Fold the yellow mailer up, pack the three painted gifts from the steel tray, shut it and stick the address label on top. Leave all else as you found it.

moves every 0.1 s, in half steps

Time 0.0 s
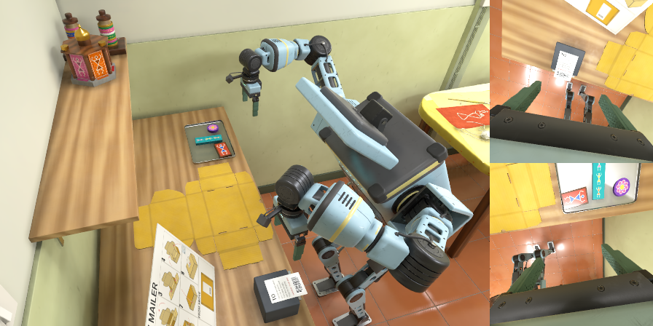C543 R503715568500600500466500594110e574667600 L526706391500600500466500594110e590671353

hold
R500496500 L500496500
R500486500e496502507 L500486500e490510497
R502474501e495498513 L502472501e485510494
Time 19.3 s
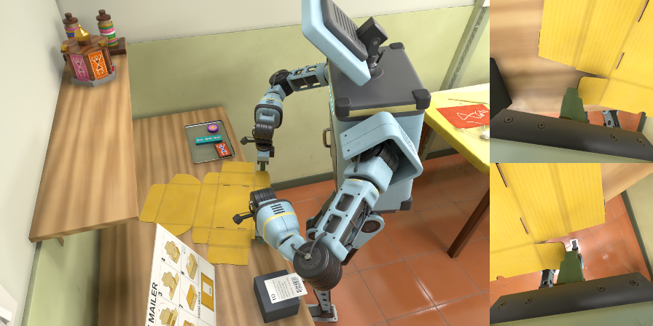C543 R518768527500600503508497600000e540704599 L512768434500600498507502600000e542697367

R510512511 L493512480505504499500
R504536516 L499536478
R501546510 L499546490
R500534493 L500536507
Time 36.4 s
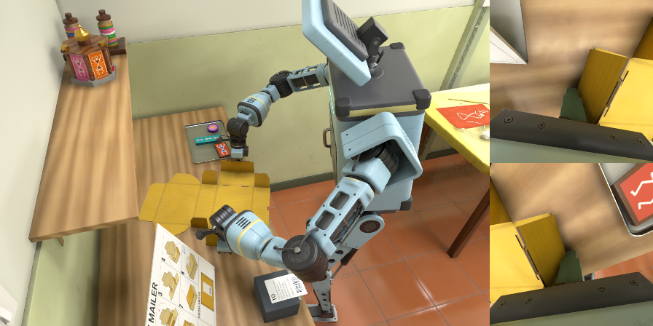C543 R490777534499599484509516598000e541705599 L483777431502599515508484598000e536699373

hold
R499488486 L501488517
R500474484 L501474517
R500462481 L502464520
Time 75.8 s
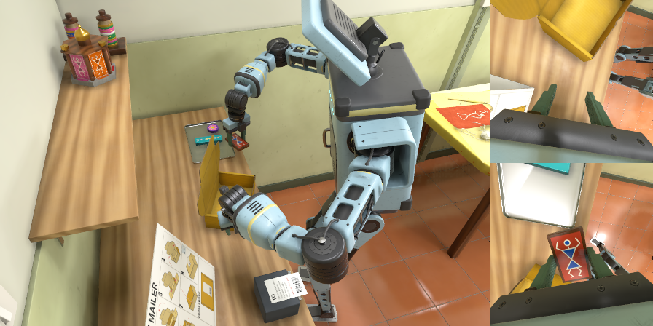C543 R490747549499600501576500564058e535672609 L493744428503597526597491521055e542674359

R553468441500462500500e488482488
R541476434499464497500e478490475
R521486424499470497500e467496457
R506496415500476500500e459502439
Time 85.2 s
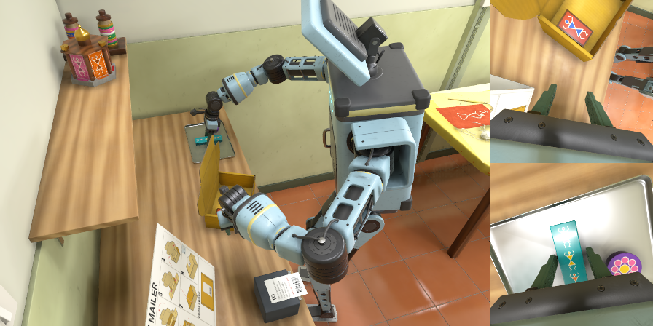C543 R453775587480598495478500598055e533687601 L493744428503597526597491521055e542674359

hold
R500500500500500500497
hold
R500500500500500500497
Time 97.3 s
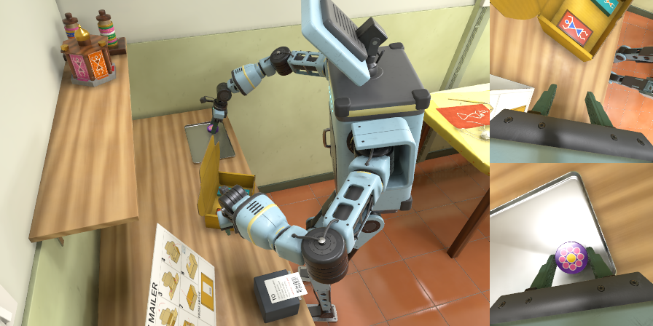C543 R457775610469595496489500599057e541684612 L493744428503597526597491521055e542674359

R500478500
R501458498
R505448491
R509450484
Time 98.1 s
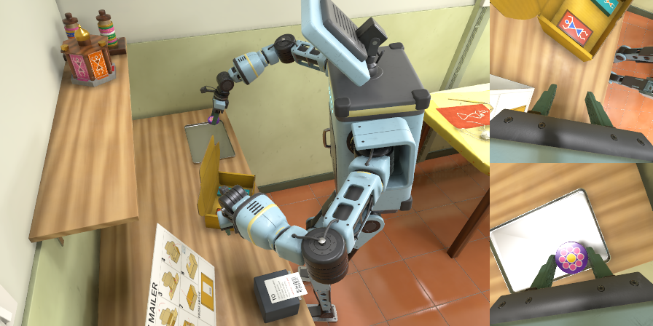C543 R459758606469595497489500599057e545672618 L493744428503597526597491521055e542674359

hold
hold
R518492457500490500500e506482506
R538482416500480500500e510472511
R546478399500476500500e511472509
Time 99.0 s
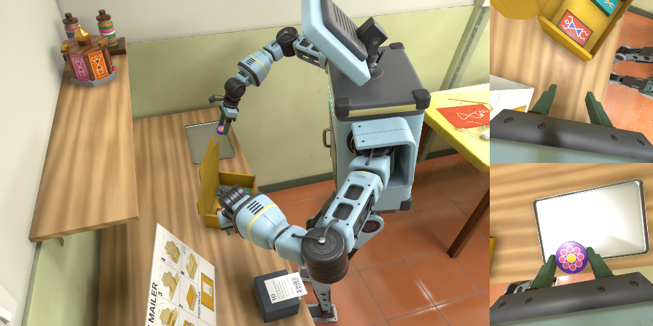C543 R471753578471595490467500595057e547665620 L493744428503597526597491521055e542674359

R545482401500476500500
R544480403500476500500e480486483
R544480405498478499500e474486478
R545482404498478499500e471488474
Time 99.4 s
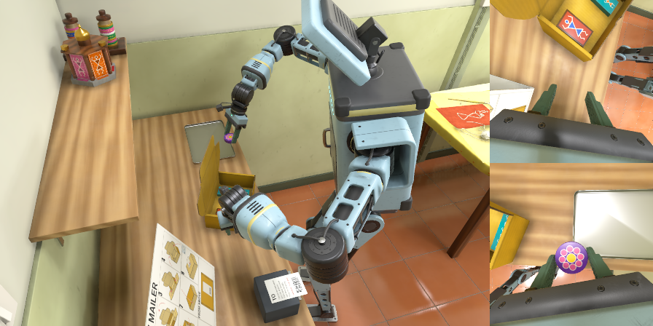C543 R482748554473595484450500586057e543662617 L493744428503597526597491521055e542674359

R544482403500476500500
R544480403500476500500
R543482404501478498500
R536486403500478500500
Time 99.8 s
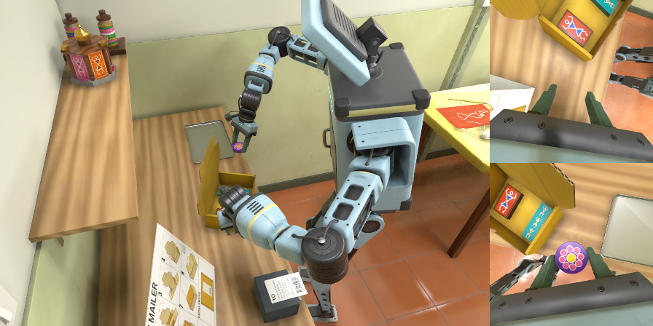C543 R492744533476595480436500576057e535661609 L493744428503597526597491521055e542674359

R526494404500474500500e456496441
R512504405498464499500e455500431
R499514404498452499500e456508425
R488524402498446499500
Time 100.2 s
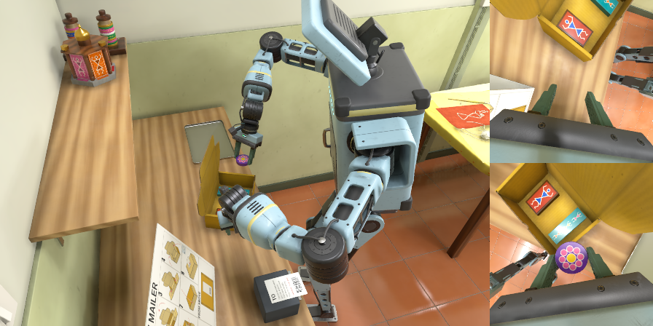C543 R495744512483595475417500556057e525661594 L493744428503597526597491521055e542674359

R478530403500446500500
R475536409499446502500
R474540418499450502500
R473548431499468502500
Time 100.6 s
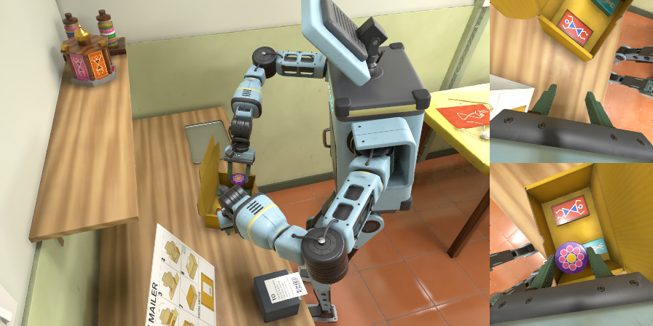C543 R491751494493595470403500524057e518670576 L492744428503597526597491521055e542674359

R472558442e489546428
R480580467e497552447
R491592492e505558468
R498574503
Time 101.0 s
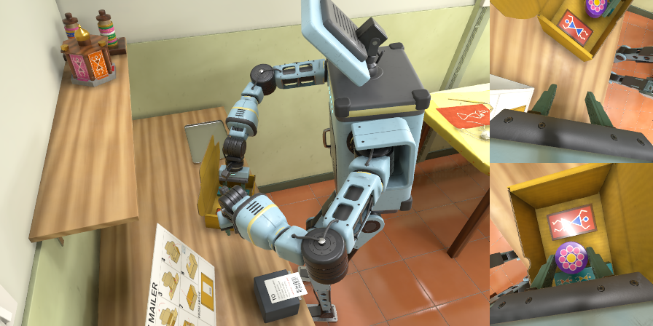C543 R486768484496595469401500515057e518682564 L493744428503597526597491521055e542674359

R498540503
R499518502500500500500
R500508500500500500508
hold
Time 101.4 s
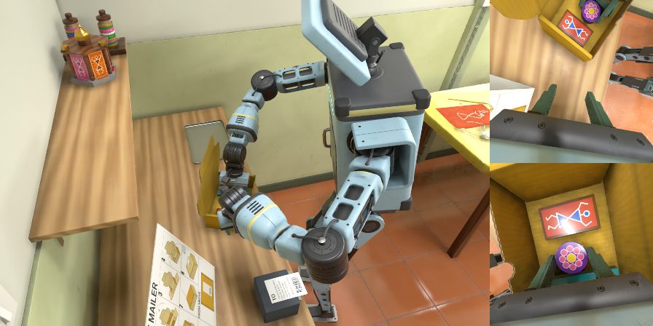C543 R486774484496595469401500515065e518686563 L493744428503597526597491521055e542674359

hold
hold
hold
R499472502
R499446502
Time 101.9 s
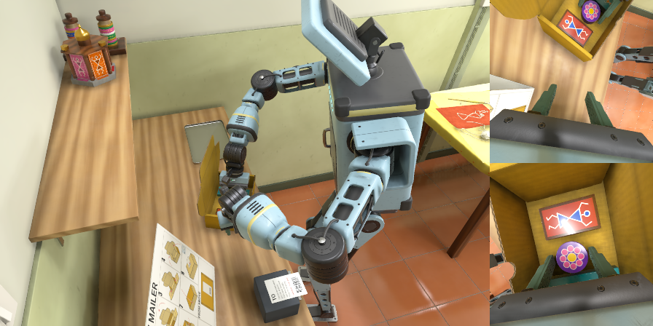C543 R486772484496595469401500515065e518684564 L493744428503597526597491521055e542674359

R500434500
R503436502e495454513 L499500502
R506430513e495448525 L498502508
R511426525503500499485e499446537 L495504516498502499500
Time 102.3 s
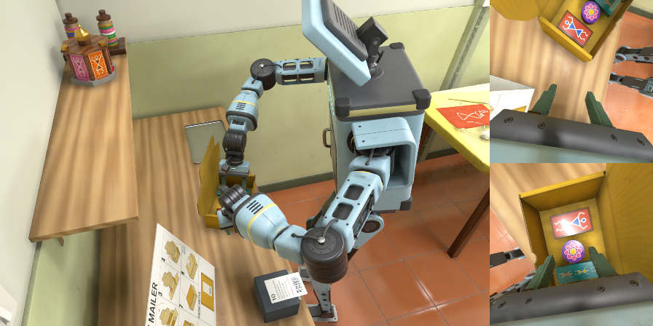C543 R487757485495595469401500515065e517674568 L492744429503597526597491521055e542674360

R513428540509504496500e503444534 L494506526495510501500
R508428549516508496500e504438525 L489504538491520507500
R507432555519512495500e506438522 L486508547490524506500
R507438560520512493500e507444523 L485512554488524505500
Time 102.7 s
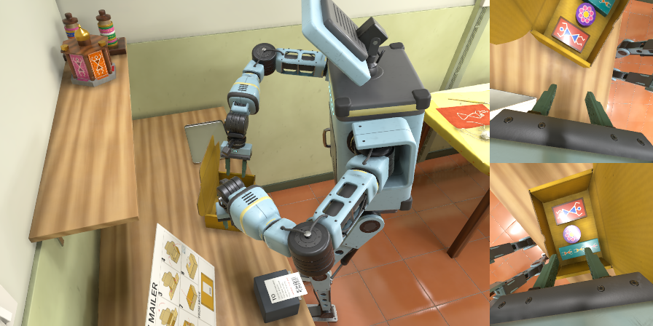C543 R489742495496598479402500521050e518662575 L490746436504598520599494509055e534676366

R503434562520512493500 L481506556489524507500
R505436563522512494500 L484508555489524507500
R499438557522510494500 L485510549490524506500
R490442552519508495500 L487514541490522506500
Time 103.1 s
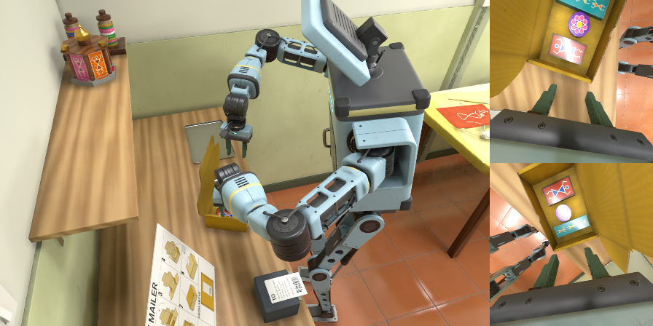C543 R489728509499600495404500529050e520650579 L486748448502599511600499492055e523678377

R480450546511496497500 L491518532494514503500
R470458538505484499500e510478515 L495518520
R462464533501478498500e507486509 L497520510
R459470527500478500500 L499520502
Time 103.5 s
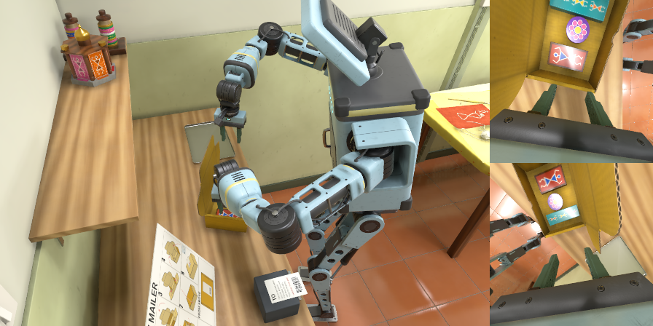C543 R484719517500600500403500523050e522646582 L485751453502600508599500485055e519680382

R472482516500486500500 L500512500
R491496504
R498500499
hold
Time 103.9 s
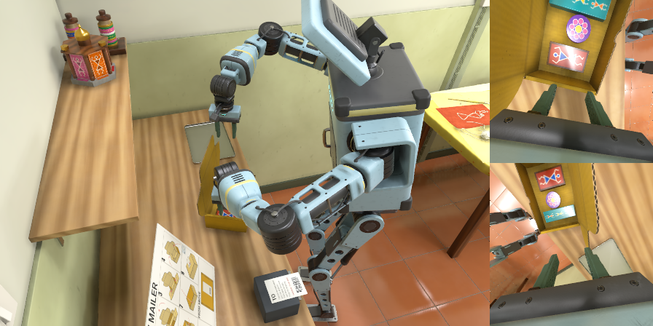C543 R480716519501600500401501515050e522646582 L485753453501600508599500485055e519681382

R496500500 L500502500
R471504490501500503500 L498512499
R448508478501500503483 L498520499500502500500
R447510460 L498522499
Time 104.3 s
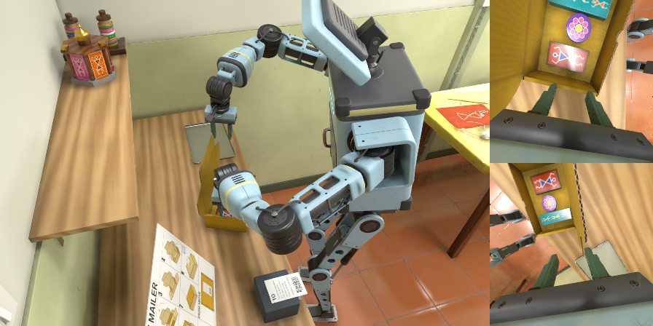C543 R474717517500600500401500515047e521648578 L485756453501600508599500485055e520682383

R457506442 L498518499
R471502427e484510421 L500514500
R480500416e488506414 L502512501
R485500412e493510410 L500510500
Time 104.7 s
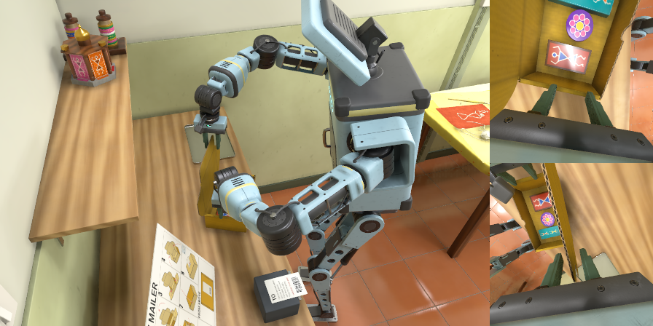C543 R467717502500600500401500515033e517651561 L485759453501600508599500485055e519683383

R486500417500500500467 L500512500
R491500448 L501514498
R496502484
hold
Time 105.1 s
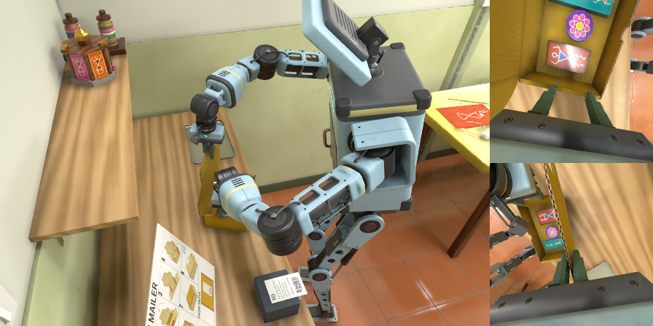C543 R466718491500600500401500515003e517653548 L485759453501600509599500485055e520683383

R497500501499500502500
hold
R497500501500500504500
R500500500503500523500
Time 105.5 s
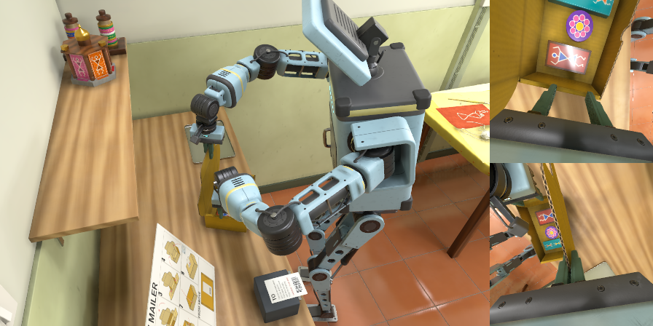C543 R466718491499600501401499516002e517653549 L485759453501600509599500485055e519683383

R504500500507500544500
R507502500508498553500e511442529
R506504501510498554500
R503504502510498554500
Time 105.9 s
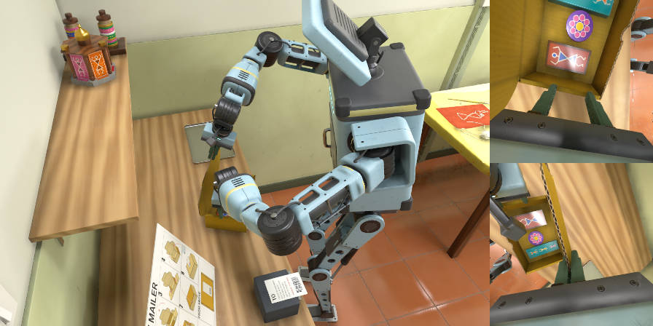C543 R467718490464593506408463515002e519642554 L485759453501600509599500485055e519684383

R502506504511498555500
R502508504511498555500
R500510504511500555500 L501514498
R500510504511500555500e497520459
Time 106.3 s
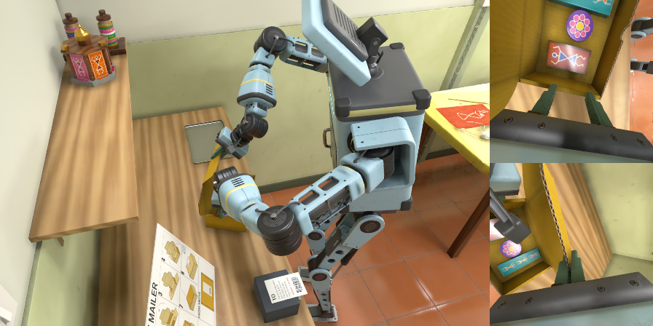C543 R469718490429569511432428511002e521637547 L485759453501600509599500485055e519684384

R497512505511500553500e489550468
R495512504511500553500e485572475
R495512504511500553500e485584475
R496514502511500553500e488590477
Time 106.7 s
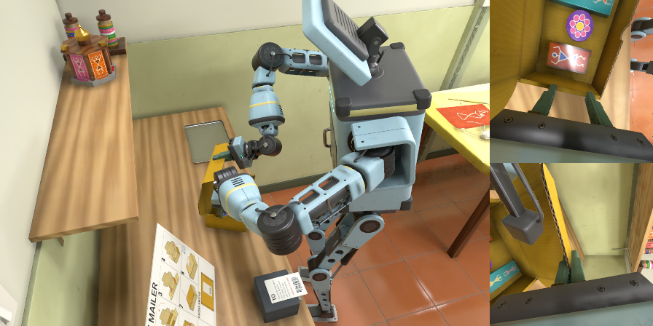C543 R469719490407534514467406506002e518650541 L485759453501600509599500485055e519683384

R496514502511500553500e493594477
R496514502509500552500e500596481
R495514504509500552500e505598484
R495514504510500550500e510596487
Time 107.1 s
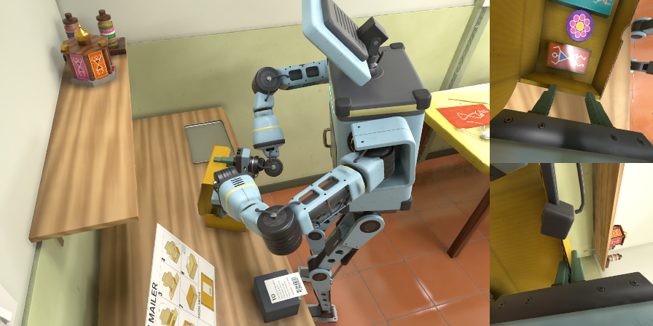C543 R470721490401497515503400500002e518670536 L485759453501600509599500485055e519683384

R496516500508500549500e513604501
R498514496505500538500e517616533
R497512501505500526500e520604544
R496510502506502522500e522572522
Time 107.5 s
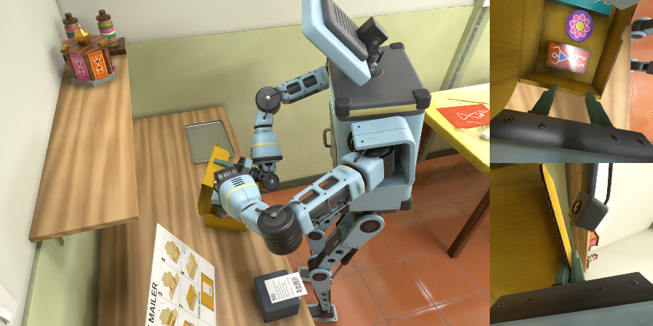C543 R469722490409461513538408494002e521692540 L485759453501600509599500485055e519684384

R496510502504502521500e518548501
R497510501503502515500e515534495
R497510501502502508500
R497508501498502487511
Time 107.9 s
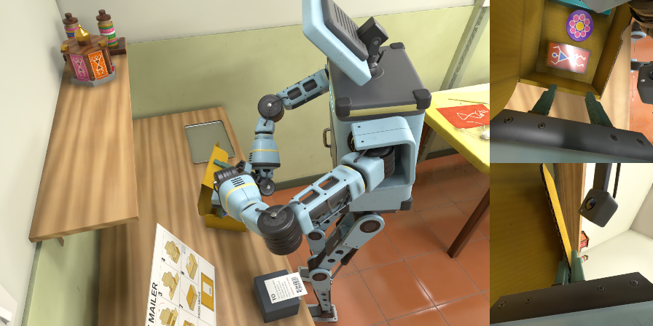C543 R469722490415449512550414492002e524699540 L485759453501600509599500485055e519683384

R500504500493502456500e488496551
R503500499491502437519e491504578
R499488502490502431500e496502574
R499486502490502431500
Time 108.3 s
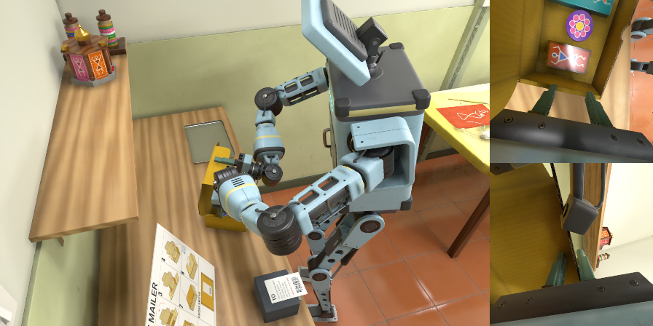C543 R470722490403481515519402497022e522698553 L485759453501600509599500485055e519684383

R497490501489500433500
R497492498490500434500
R496492500490500434500e489468519
R508486502490500443511e488464516 L502510497
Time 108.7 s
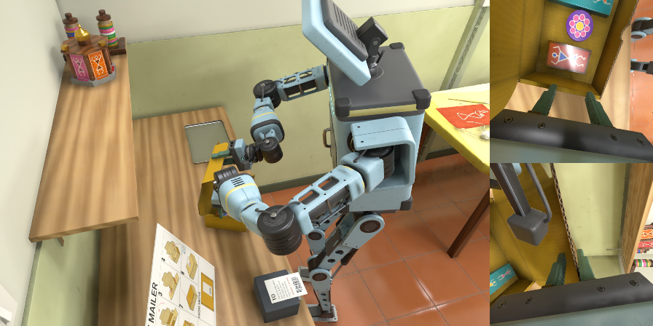C543 R469720490407532515468405505022e520693560 L485759453501600509599500485055e519684383

R533474508494500464500e493474517 L502502497
R549468515498500480500 L501494494
R550468525500500488500 L501484491
R546478536492506486467 L497478489504490498460
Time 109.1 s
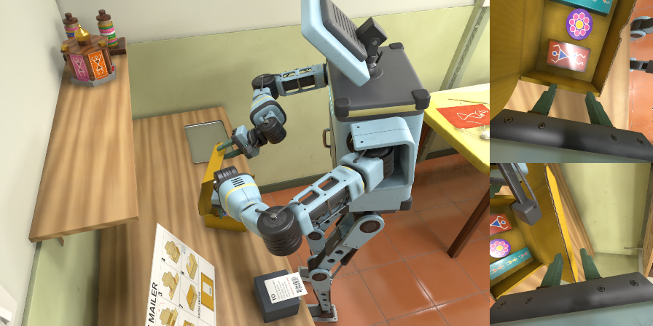C543 R478713494418556512445417508033e519689564 L485757452501600508599500485055e520683382

R540490547476518474500 L495480485513470489460
R534502557462528466500e513508552 L493482480521452484460e526494464
R529508566459532464500e511484572 L494482475524448484466e532492458
R525512568460532465500e516472584 L490480473524448484500
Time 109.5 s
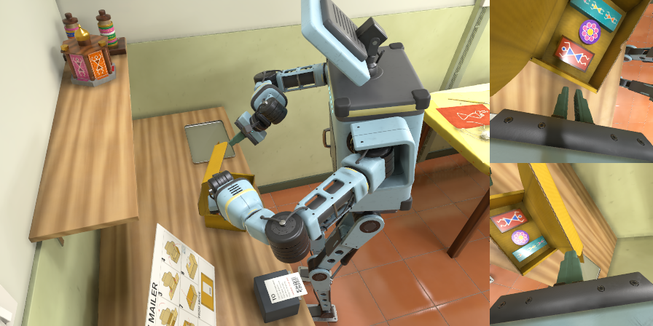C543 R485712504432573510433433532000e522690576 L484753449505598520599493510013e525681376

R521518563460532462500e523474588 L488480472524448484500
R513520556460534462500e530494576 L485476475519448483500
R507524551462542466500e534522557 L482476475509450480500
R499530546464548467500e534534541 L478474478502454478500
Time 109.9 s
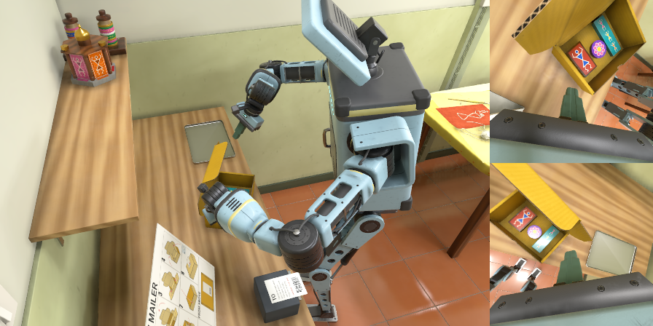C543 R489716518458591498435471570000e528688592 L480747442506593537584475548000e531680369

R491534539464548467500 L475472479499456478500
R489536535464548467500 L474470480499454478500
R488536532465550468500 L474470480498454480500
R487536534465550468500 L474470480498454480500
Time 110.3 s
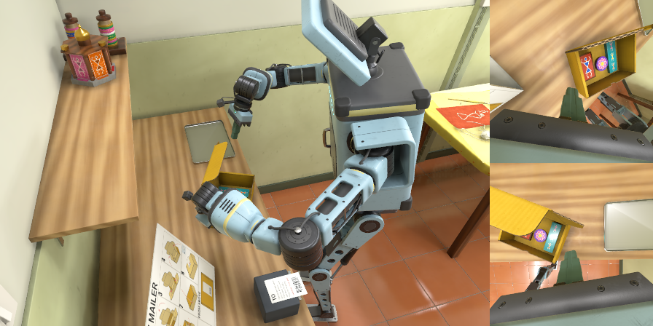C543 R486724526478596484463507593000e535696598 L475740438507592539557464574000e530677369

R486534531464548470500 L474472480499454478500
R481532528463548469500 L470476484501454479500
R472532520464548467500 L464482495501454479500
R455534513471540474500 L453494505499464483500
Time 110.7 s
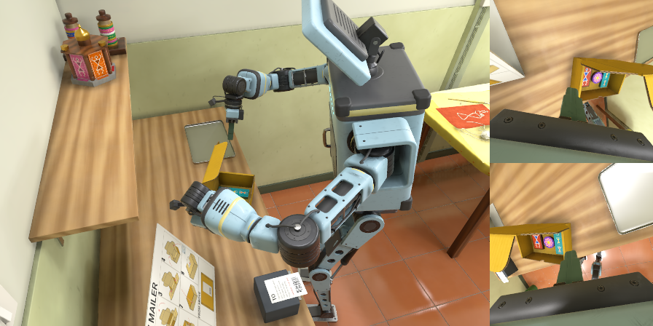C543 R482731532492593463503537593000e541703602 L468735435507591542522458588000e528676371

R441536502487520487500 L442508519498482492500
R444530497 L447514522e462502545
R469516498 L474510513
L495502501
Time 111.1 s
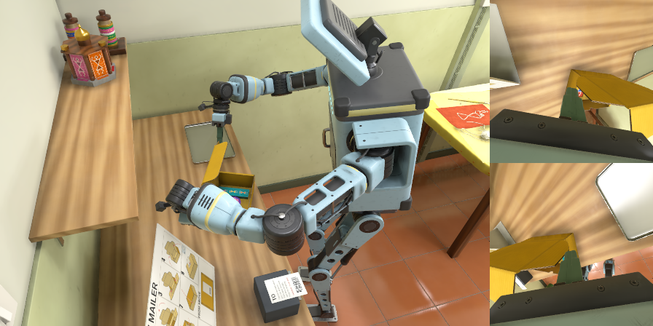C543 R472737532495591458514542590000e538704597 L458737438507591541513458590000e521676379

hold
hold
hold
hold
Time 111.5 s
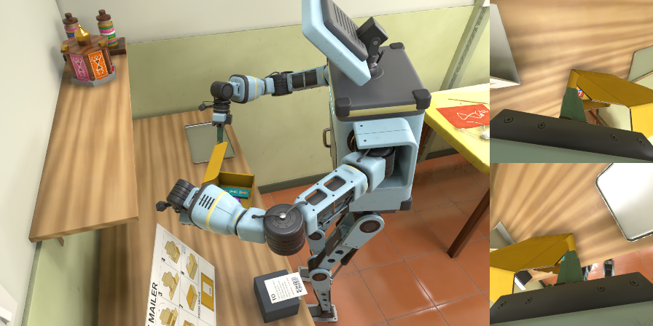C543 R472737532494591458514542590000e539704597 L459736438507591541514458590000e522676378

R497500501 L497502501
hold
hold
R500502500
hold
